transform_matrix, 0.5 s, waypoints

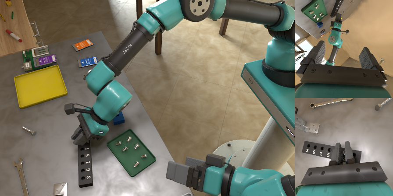R 883 -49 47, 74 14 -66, 19 -98 0, 10. L 649 210 203, 67 -67 -30, 62 30 72, 94. Camera 812 454 798, -20 -61 -77, -95 31 0
right matrix: 0.649 0.186 0.738 0.883 0.122 -0.983 0.140 -0.049 0.751 -0.001 -0.660 0.047; gripper: 0.010
left matrix: 0.398 0.624 0.673 0.649 0.676 0.296 -0.675 0.210 -0.620 0.723 -0.304 0.203; gripper: 0.094

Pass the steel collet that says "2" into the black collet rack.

right matrix: 0.646 0.186 0.740 0.883 0.124 -0.983 0.139 -0.049 0.753 0.002 -0.658 0.043; gripper: 0.008
left matrix: 0.398 0.624 0.673 0.648 0.676 0.296 -0.675 0.210 -0.620 0.723 -0.304 0.202
